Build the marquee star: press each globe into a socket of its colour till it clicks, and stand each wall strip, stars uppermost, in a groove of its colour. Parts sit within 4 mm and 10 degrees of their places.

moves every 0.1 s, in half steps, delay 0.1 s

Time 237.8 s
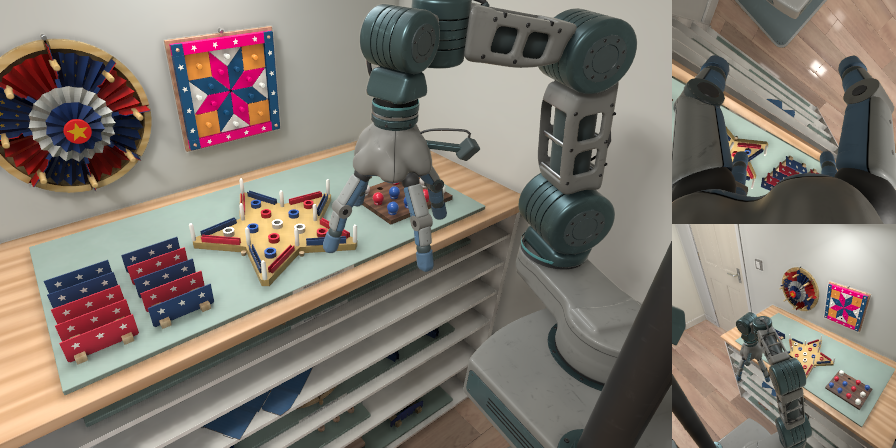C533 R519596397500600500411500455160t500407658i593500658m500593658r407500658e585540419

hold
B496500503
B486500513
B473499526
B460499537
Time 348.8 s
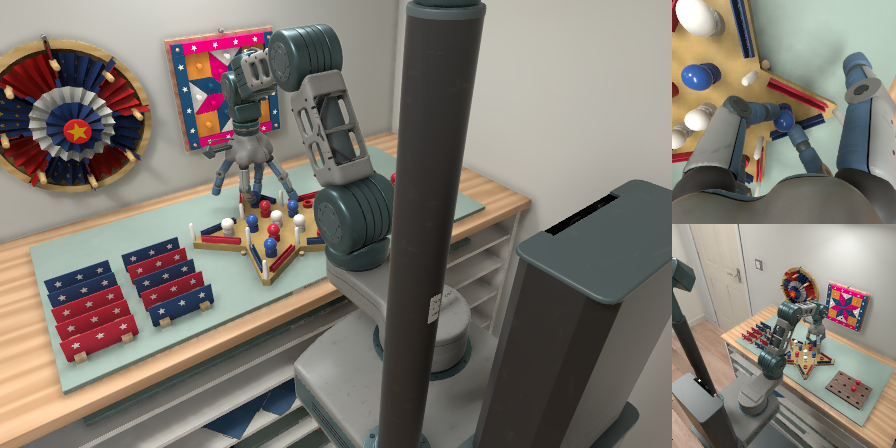C533 R449641503500600500516500599023t500479657i598500656m500521657r402500656e487548449

Rt500495500m500505500
Rt500485500i513500493m500515500r487500493
Ri515500491r485500491
R500500500t500491500i518500488m500509500r486500491
Rt500498500i514500490r486500489
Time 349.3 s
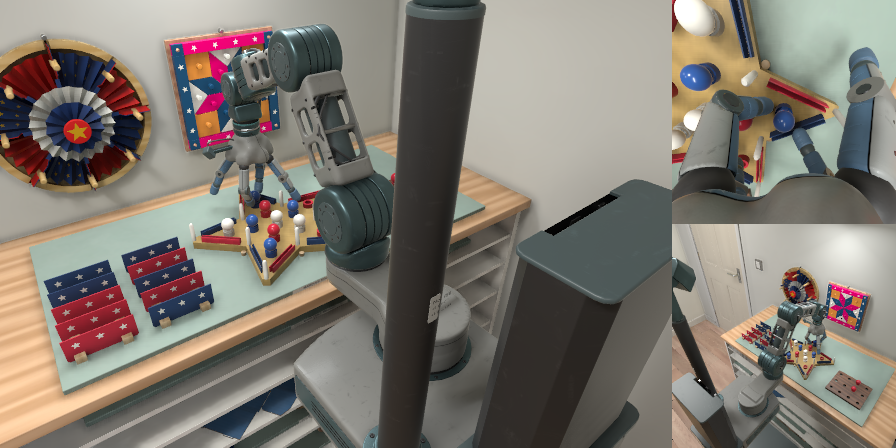C533 R449642503500600500516500599042t500469658i603500653m500530657r396500653e487549449

Ri511500492
Ri507500494r491500492
Ri505500496
hold
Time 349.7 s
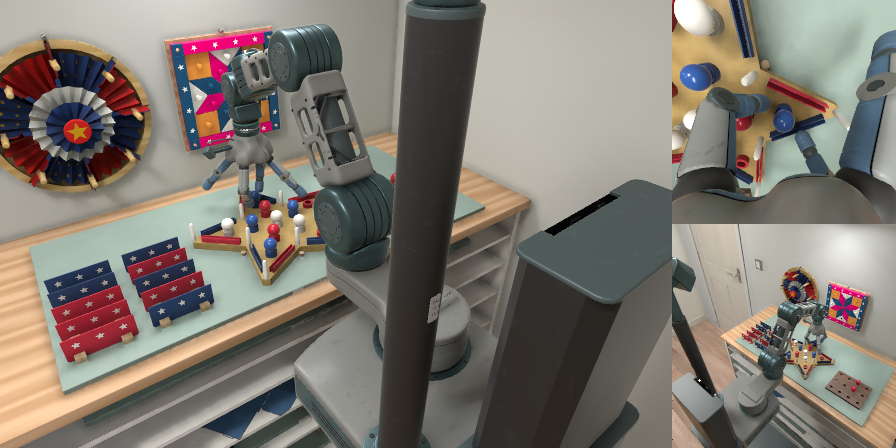C533 R449642503500600500516500599052t500464658i621500641m500535657r379500641e487549449

R500496500r498500498
R500488500
R500472500
R500460500
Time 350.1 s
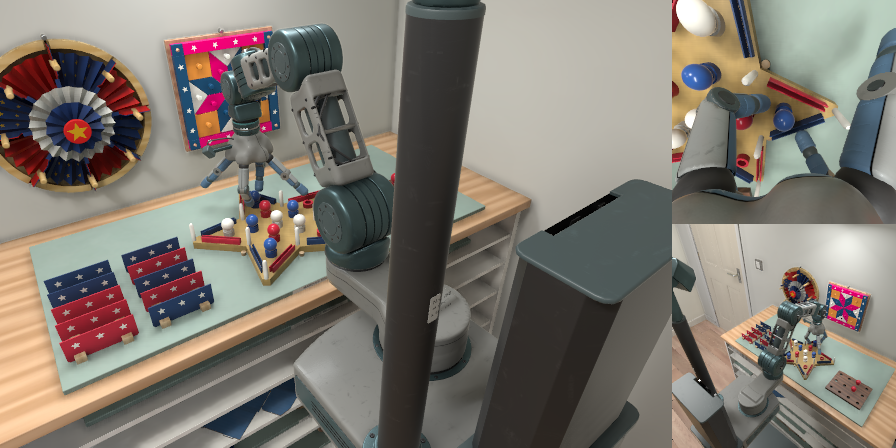C533 R449641503500600500516500599052t500464658i624500638m500535657r376500639e488548448

R500450500
R500450500
R501468499
hold
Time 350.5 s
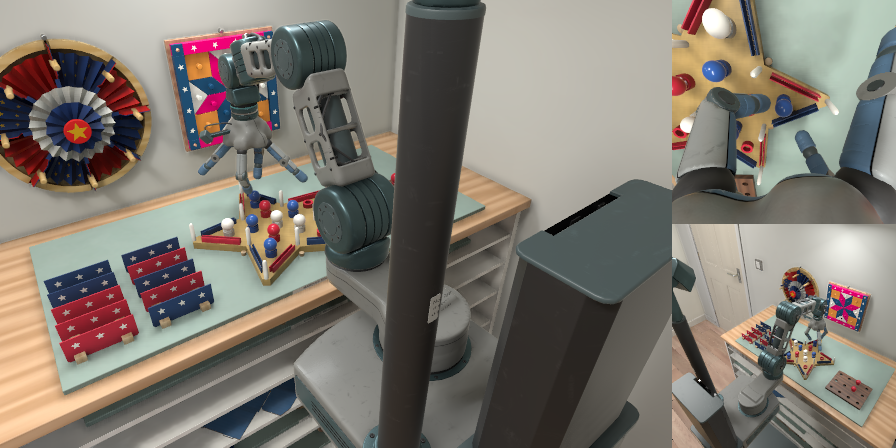C533 R449631503500600500516500599052t500464658i624500638m500535657r376500638e489547446

hold
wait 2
Rt500497501i499500501m500503501r501500501
Rt500484505i492500507m500517505r508500507
Rt500463505i481500514m500538505r519500514
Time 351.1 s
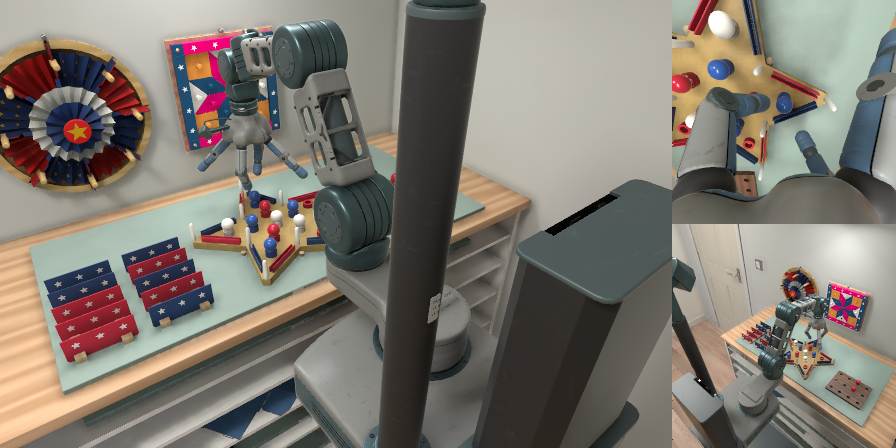C533 R449630503500600500516500599055t500462658i623500639m500537658r376500639e489546446

Rt500454500i474500517m500550500r526500517
Rt500459495i476500513m500543496r524500513
Ri485500507r515500507
Rt500490497
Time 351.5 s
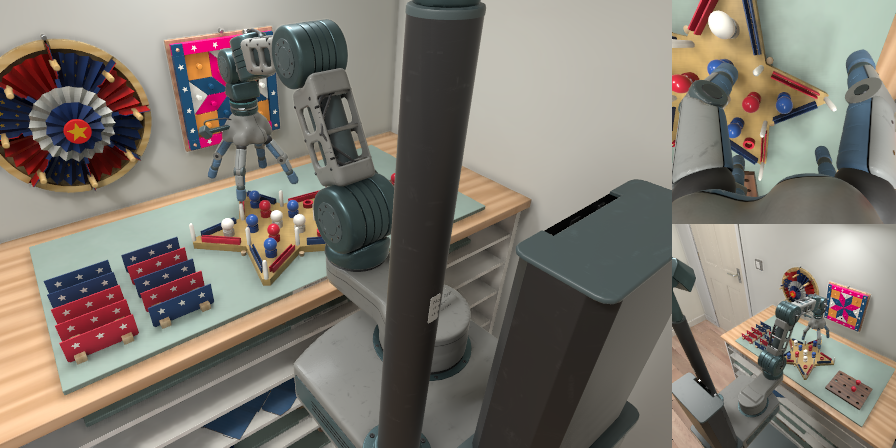C533 R449630503500600500516500599146t500417661i601500655m500582661r399500655e489546446

hold
hold
R499500501500484500500t500512499i487500500m500489499r513500500
R499500501500468500500t500512499
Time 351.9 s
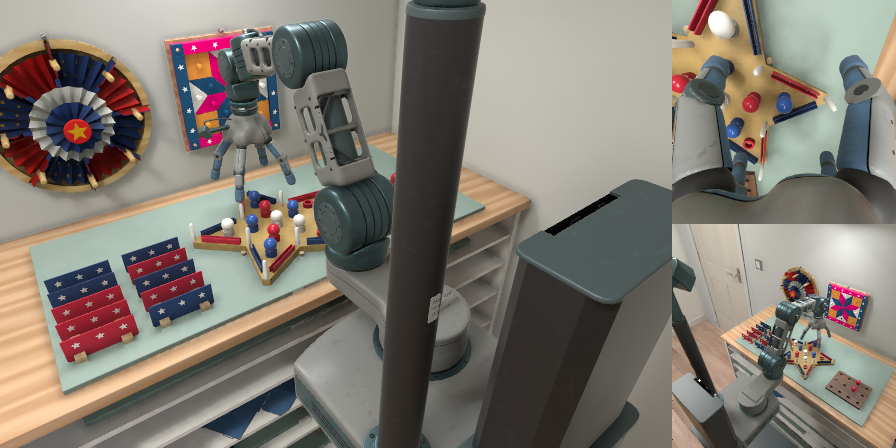C533 R449630503500600500516500599160t500407658i594500657m500593658r406500657e489546446

R500500500500462500500t500511499i488500500m500490499r512500500
R500500500500462500500t500512500i489500500m500490500r511500500
R500502500500462500500t500513501i488500500m500488500r512500500
R500502500500462500500t500513500i488500500m500488500r512500500
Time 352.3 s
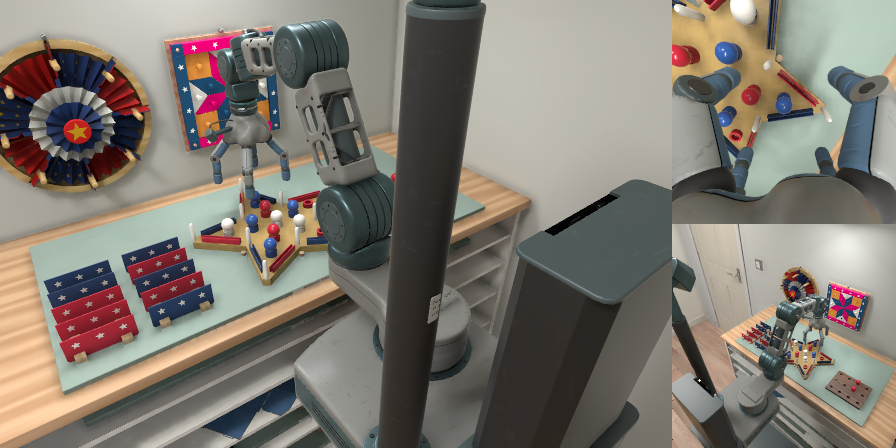C533 R449630503500600500487500599135t500424657i577500658m500579658r423500658e490546447

R500502500500462500500t500512500i489500500m500489500r511500500
R500500500500462500500t500511500i488500500m500489500r512500500
R500502500500462500500t500512500i488500500m500489500r512500500
R500502500500462500500t500512500i489500500m500489500r512500500
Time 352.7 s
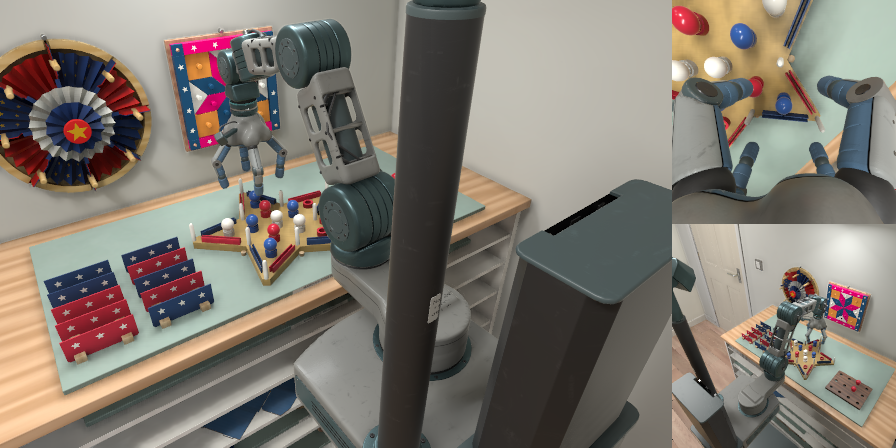C533 R449630503500600500459500591106t500440658i563500658m500565658r436500658e491547447

R500502500500462500500t500512500i488500500m500489500r512500500
R500500500500462500500t500511500i488500500m500488500r512500500
R500500500500462500500t500505500i489500500m500488500r511500500
R500500500500462500500t500503500i495500500m500495500r505500500
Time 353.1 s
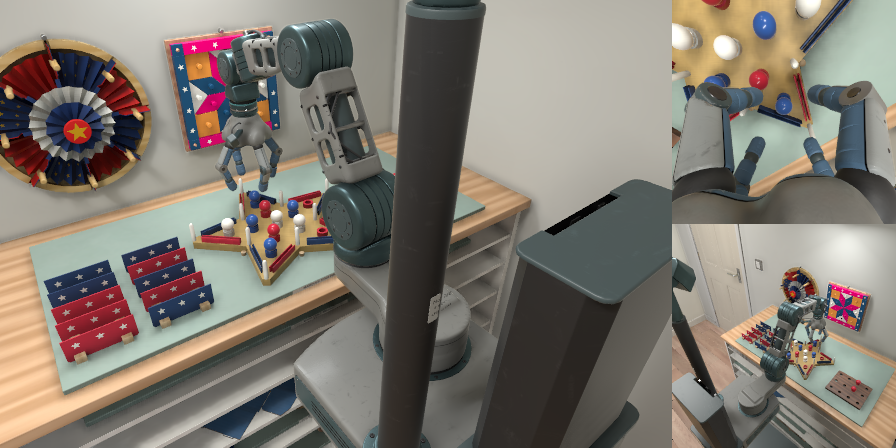C533 R449631503500600500435500576079t500454658i550500658m500552658r450500658e491547448

R500502500500464500500i496500500m500494500r504500500
R500502500500464500500t500507499i492500498m500492498r508500498
R500502500500462500500t500501500i498500500m500497500r502500500
R500500500500462500500m500499500
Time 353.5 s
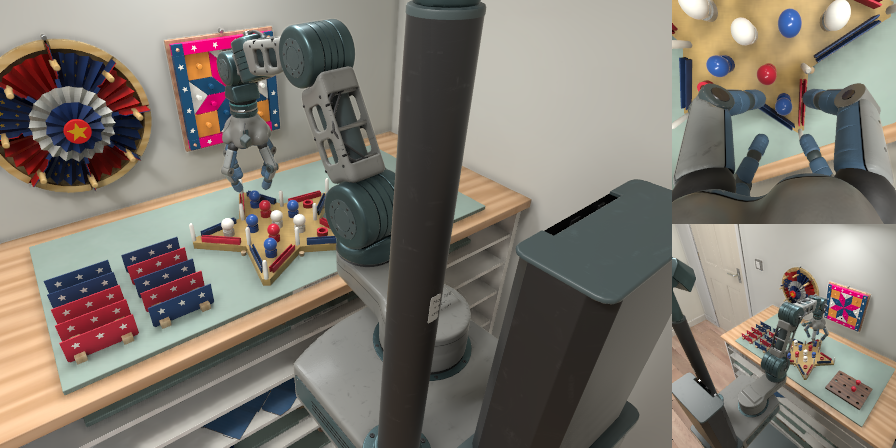C533 R449631503500600500417500555066t500458657i543500657m500543657r458500657e492547448

R500500500500462500500
R500500500500462500500i501500500
R500502500500464500500
R500504500500468500500
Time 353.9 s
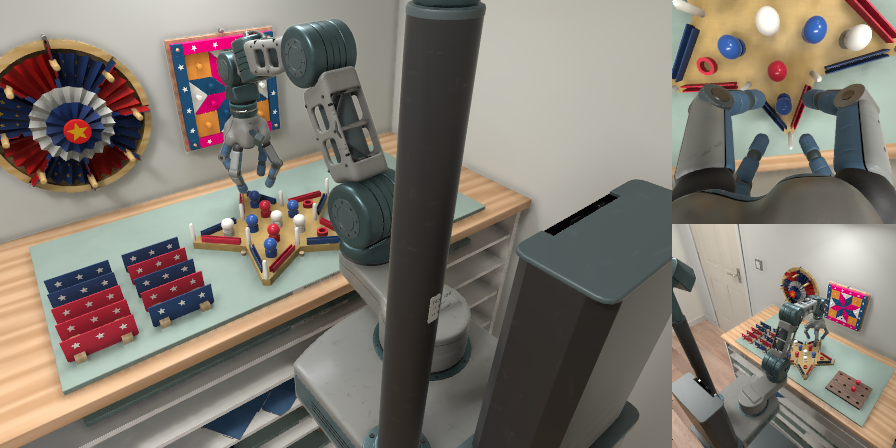C533 R449631503500600500404500530068t500456658i544500658m500544658r457500658e493547449

R500502500500480500500
hold
R500500500
hold
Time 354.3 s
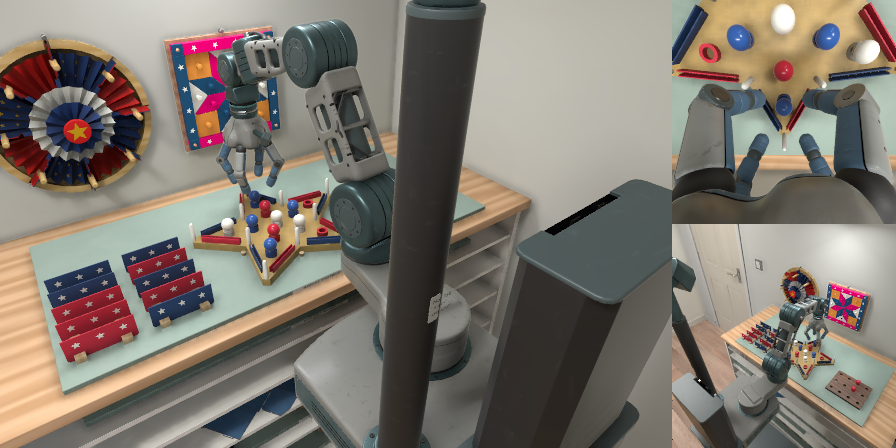C533 R449632503500600500402500518068t500456658i544500657m500544658r456500658e493547449

hold
R500522500t500512500i488500500m500488500r512500500
R500544500
R501546499t500513500i488500500m500488500r513500500
R501532499t500513500i488500500m500487500r513500500
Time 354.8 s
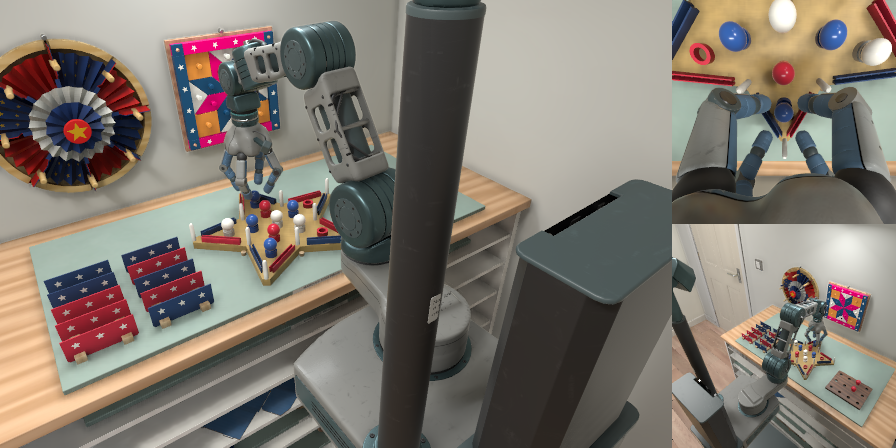C533 R449638503500600500402500518049t500467658i534500658m500534658r466500658e492548451

R501518499t500513500i488500500m500488500r513500500
R500510500t500506500i489500500m500489500r506500500
Rt500505500i495500500m500494500r506500500
R500502500t500505498i495500498m500495498r506500498
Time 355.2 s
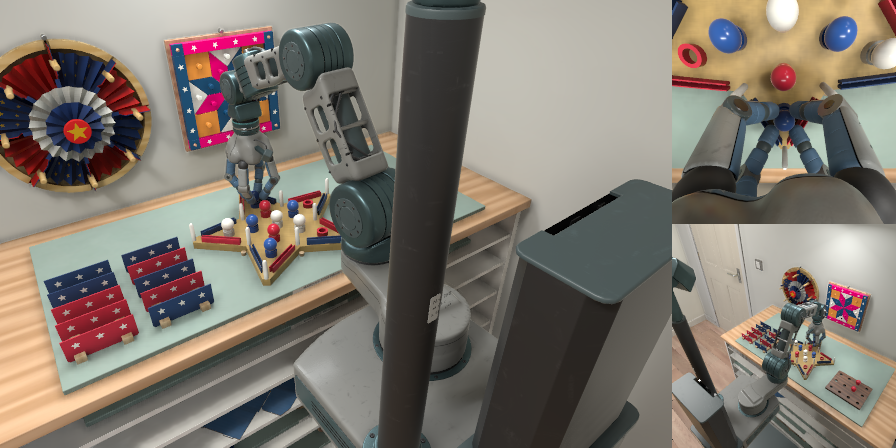C533 R449641503500600500402500518025t500478658i523500658m500523658r477500658e492549452

R500512500t500513494i484500492m500483491r518500491
R500522500t500518490i476500486m500475485r525500485
R500532500i476500486m500475485r525500485
R500540500t500520489i472500483m500471482r529500482
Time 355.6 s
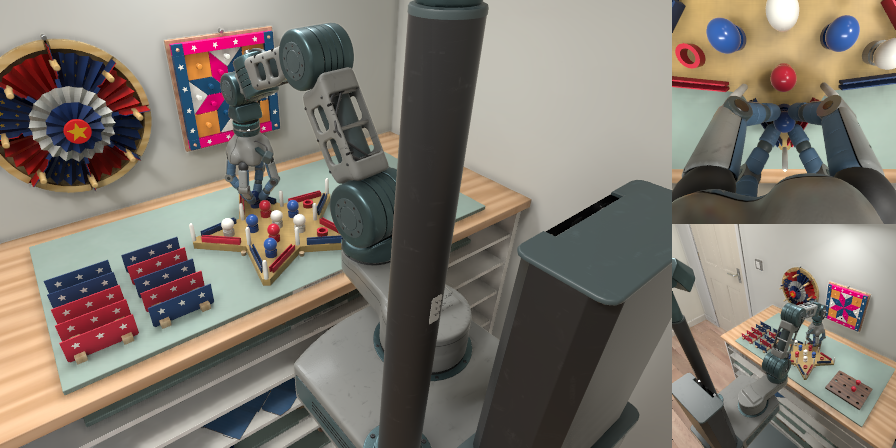C533 R449642503500600501402499518021t500481657i520500656m500521657r480500657e491549452

R500540500t500520489i471500483m500470482r530500482
R500534500i471500483r530500482
R500518500
R500502500
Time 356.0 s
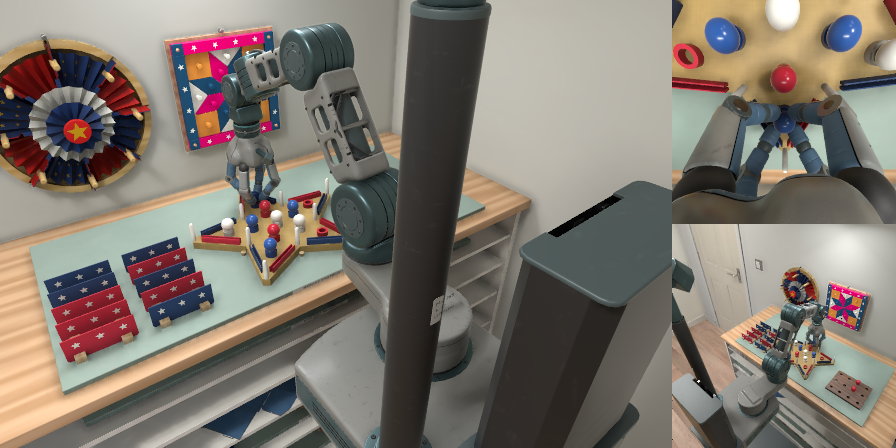C533 R449642503499600501402499518020t500481656i520500656m500520656r481500656e491549452

R500498500
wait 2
R500498500t500515492i478500488m500477487r523500487
R499496501t500514493i480500489m500479488r521500488
hold
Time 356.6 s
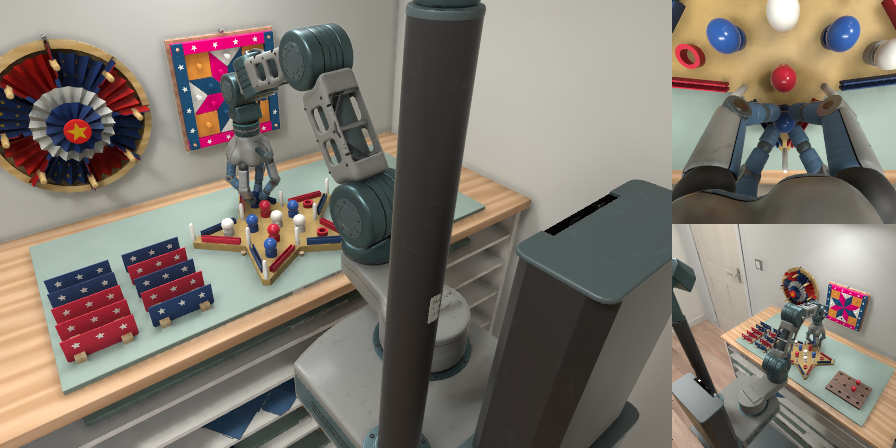C533 R449642503500600500402500518021t500481656i520500656m500521656r480500656e492549452

hold
R500498500t500512494i483500491m500482491r518500491
Rt500504498i494500497m500494497r506500497
R500494500t500499500i501500500m500501500r499500500
R500484500t500497500i503500500m500503500r497500500
R509460503t500495500i505500500m500505500r495500500
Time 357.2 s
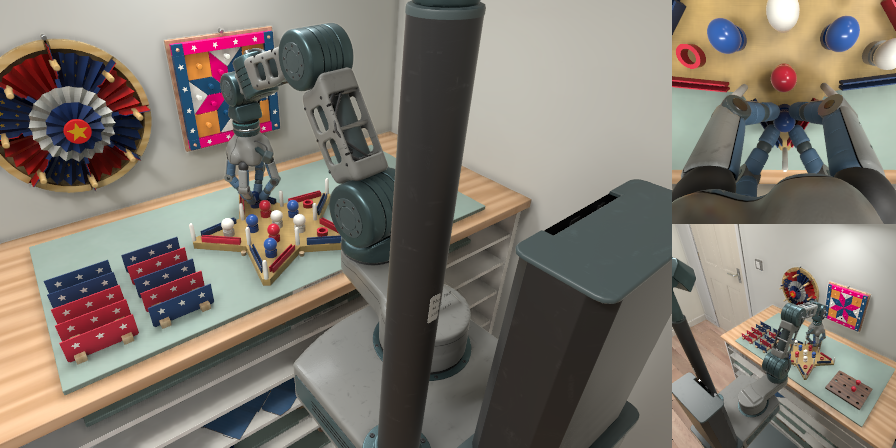C533 R449642503500600500402500518025t500479657i522500657m500522657r478500657e492549452

R526444505t500482500i518500500m500517500r483500500
R560454510t500484501i515500501m500515501
R589474517
R608490520r495500500
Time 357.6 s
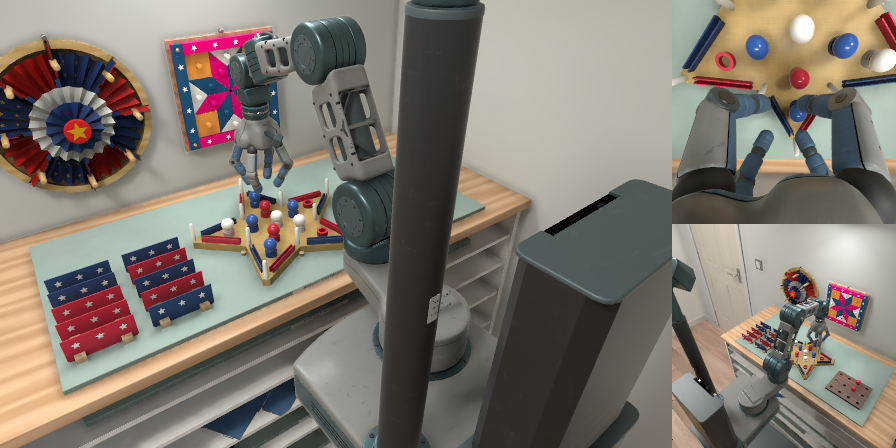C533 R455633504500600500402500518051t500464657i535500657m500534657r466500657e497546449

R609496522
R608500520
R608500520i501500500m500501500
R608500520
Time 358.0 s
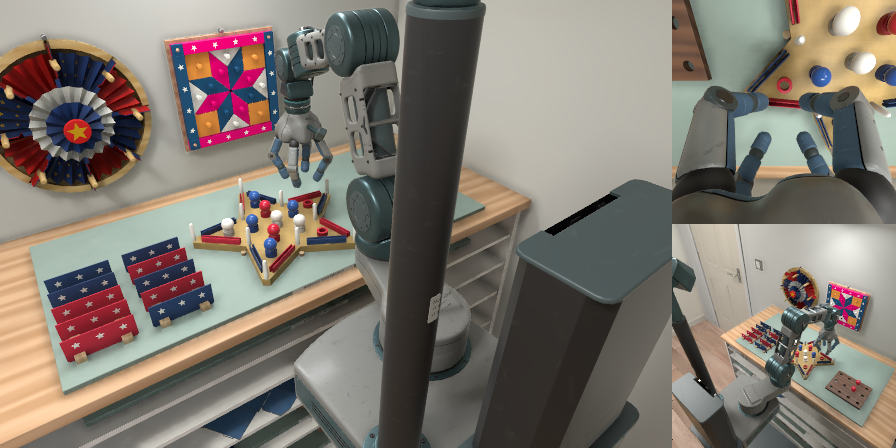C533 R480631509500600500402500518058t500461658i538500657m500538658r462500657e510543448

R608500520
R608500520
R609500519
R608500520
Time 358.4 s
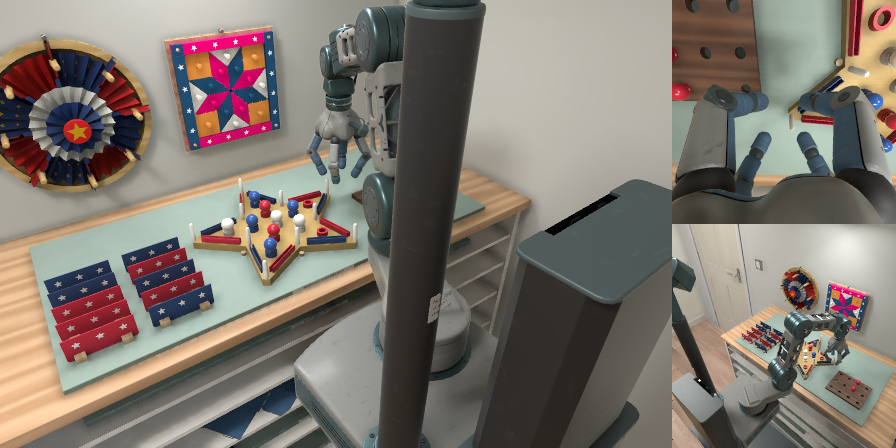C533 R503631514500600500402500518059t500461658i539500658m500539658r462500657e521541448

R608500520
R608500520
R608502520
R608510520
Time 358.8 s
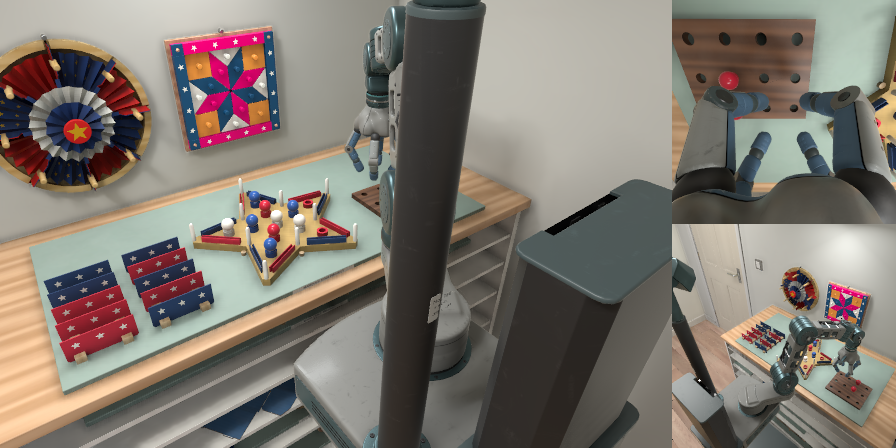C533 R524631517500600500402500518059t500461658i539500658m500539658r462500657e531541450

R601520519
R575532514
R547540509
R520528505
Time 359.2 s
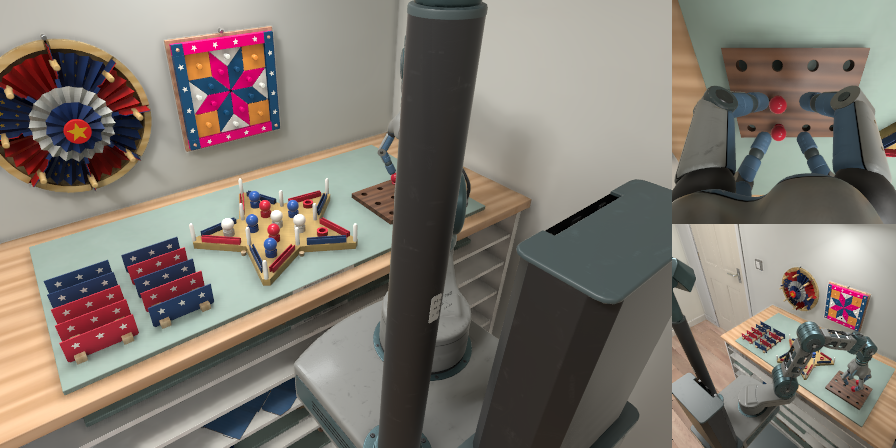C533 R545636522499600500402500518059t500461658i539500658m500539658r462500657e541543455

hold
hold
R499500499
hold
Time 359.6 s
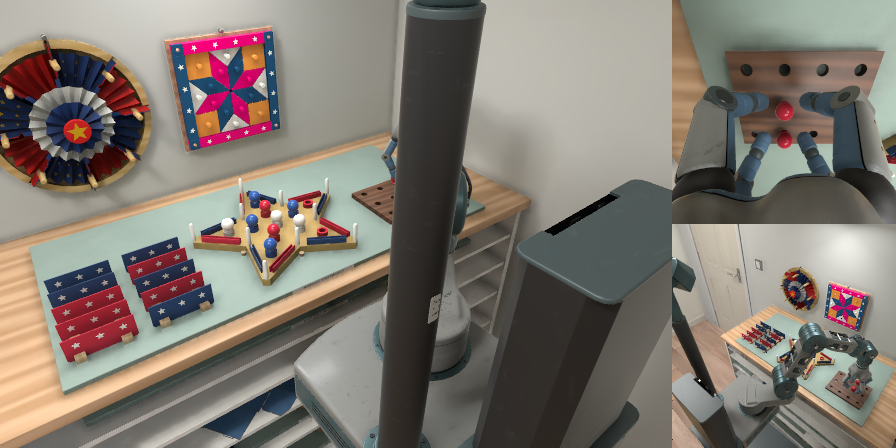C533 R547639522500600500402500518059t500461658i539500658m500539658r462500657e542544456

R500510500t500512500i488500500m500488500r511500500
R499528499
R497536500t500513500i488500500m500487500r511500500
R499526501t500511500i487500500m500488500r511500500
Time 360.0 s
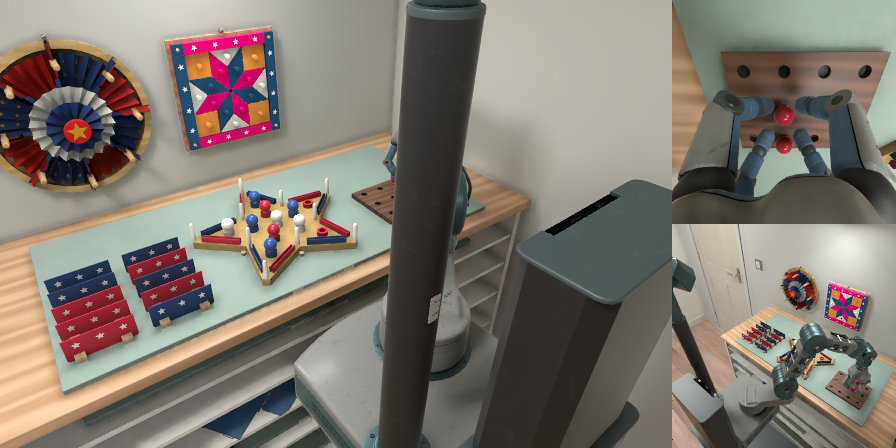C533 R547642522500600500402500518043t500470658i532500658m500532658r468500657e542545457

R500512500t500506500i495500500m500494500r510500500
Rt500505500i494500500m500494500r504500501
R500500500t500502499i498500499m500498499r500500499
R500498500t500510495i486500493m500486493r511500494
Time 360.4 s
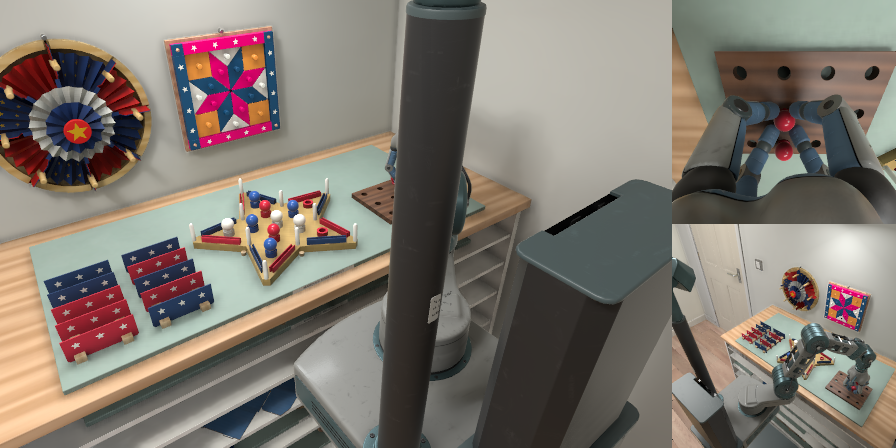C533 R547645522500600500402500518025t500479658i523500658m500523658r478500658e542545459

R500486500t500517491i475500486m500474486r523500487
R499464499t500515492i478500488m500476487r521500489
R490442490500496500500i478500488
R473426477500488500500r520500489
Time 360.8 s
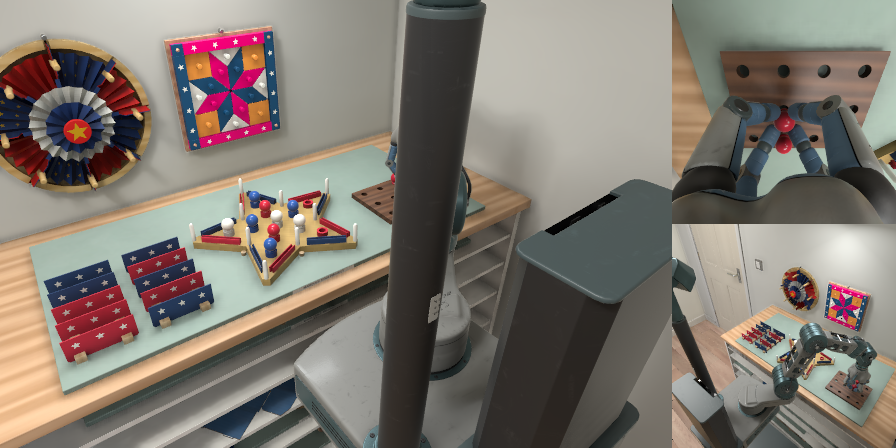C533 R546640522500600500402500518022t500481657i520500657m500521657r479500656e542545457

R453432460500482500500t500515492i477500487m500475486r522500488
R437456442499478499500t500517491i474500485m500472484r525500486
R426480432499478499500t500519489i471500482m500469481r528500483
R421492429499476501500t500520489i470500482m500468480r529500483
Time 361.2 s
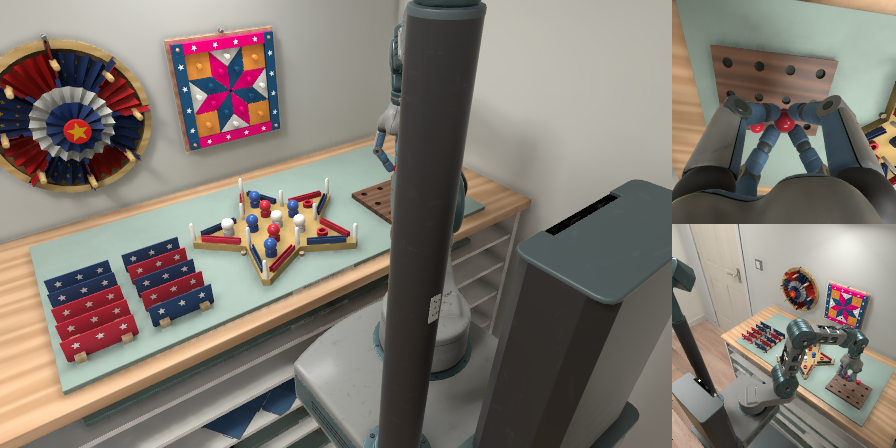C533 R536628512501600500400501504021t500481657i520500657m500521657r480500656e538540445

R421498429499476501500
R421500429497476500500
R421500429497476500500
R422500428499476501500
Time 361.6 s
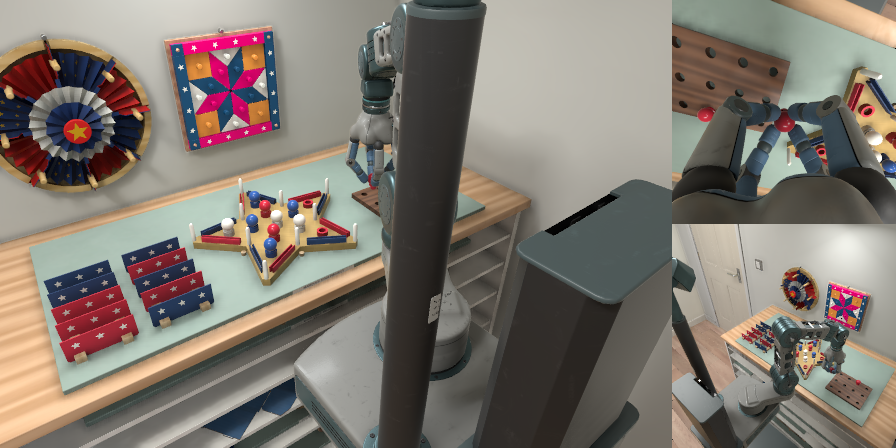C533 R521628499500600500401501489021t500481657i520500657m500521657r480500656e533538432

R424500429499478501500
R422500431499478501500
R422508431500476500500
R426520432500476500500
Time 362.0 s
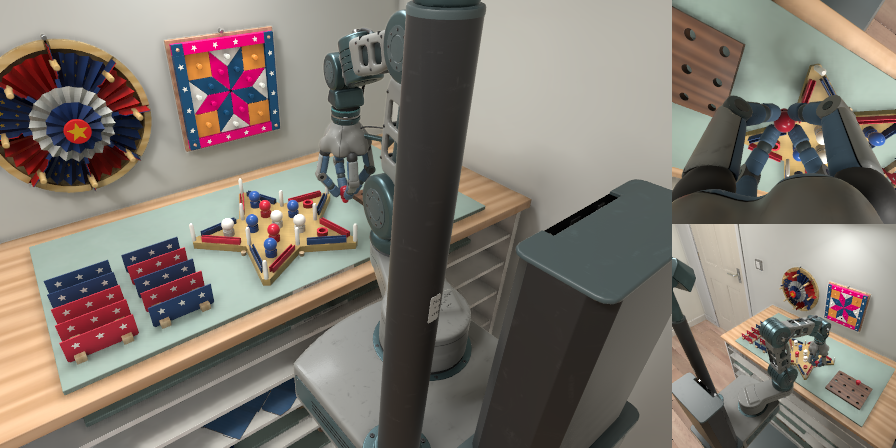C533 R502628482500600501404500470021t500481657i520500657m500521657r480500656e531538421

R439534445497480500500
R463546467497484500500
R483540486499490501500
R494520494
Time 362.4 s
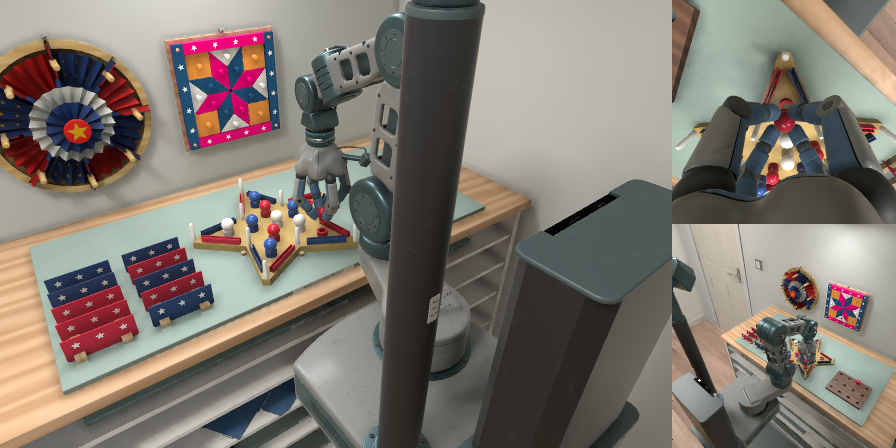C533 R492636472501600500410501457021t500481657i520500657m500521657r480500656e529538419

hold
hold
hold
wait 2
R501510501
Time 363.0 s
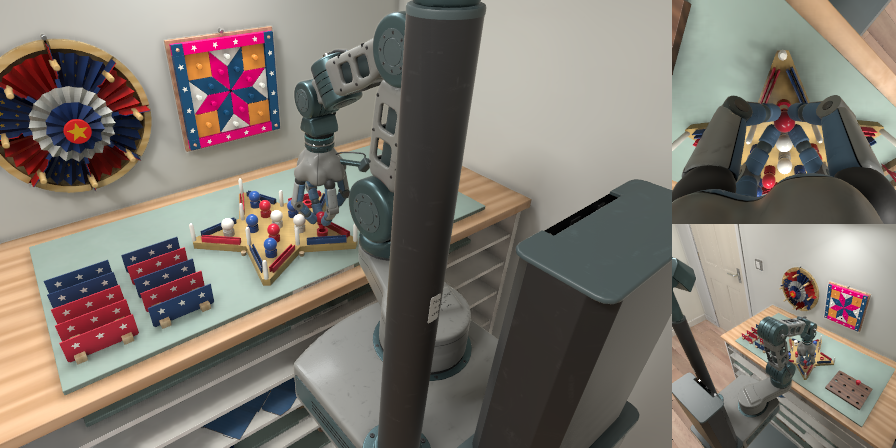C533 R491637471500600500410500457021t500481657i520500657m500521657r480500656e528538420

R501522501
R501530501
R500530500m500467479
R500530500
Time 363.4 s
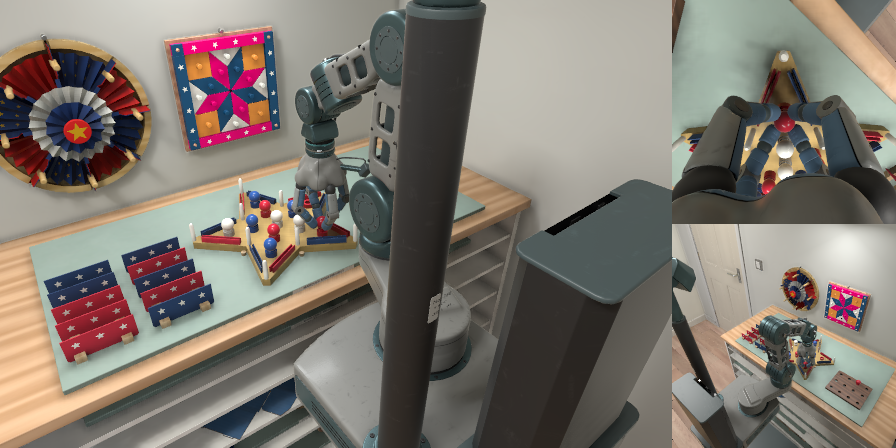C533 R491641472500600500410500457021t500481657i520500657m500521657r480500656e527538422

R500536500i470500481m500469480r529500482
R500536500
R500532500
R500514500
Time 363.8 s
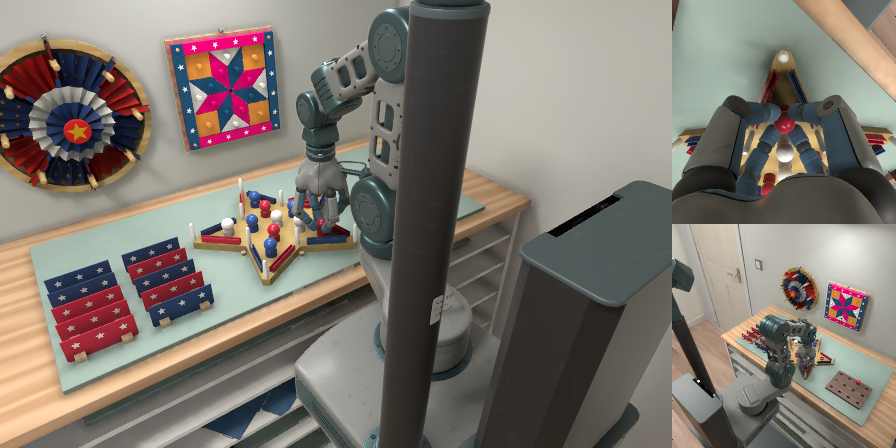C533 R491642472499600501410500457021t500481656i520500656m500521656r480500656e526537423

R500498500
R500496500
hold
hold
